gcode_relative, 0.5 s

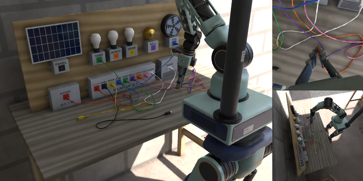R 471 -167 56, 18 10 -98, 45 -89 -1, 11. Base. Camera -566 803 684, 75 -50 -43, -56 -83 -3

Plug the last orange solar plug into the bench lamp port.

G91 G1 X9.3 Y4.7 Z40.9 A4.3 B-9.1 C-0.4 S0.0
